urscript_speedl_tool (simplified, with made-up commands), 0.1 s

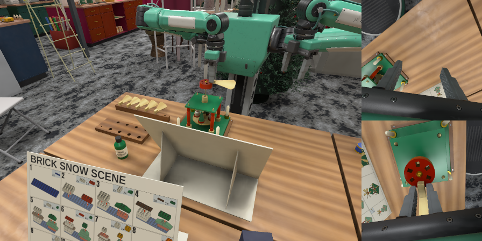R 124 344 793, -2 100 -2, 40 3 91, 18. L 412 294 722, 0 100 0, 36 0 -93, 70. Base. Camera 606, -2 57 82, 100 3 0

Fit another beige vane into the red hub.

right: speedl(in_tool([0.093, -0.008, -0.059, 0.00, -0.01, -0.61]), a=5)
right: rq_move(213)
left: speedl(in_tool([0.000, 0.000, 0.000, 0.00, 0.00, 0.00]), a=5)
left: rq_move(92)
set_base([0.000, 0.000, 0.00])
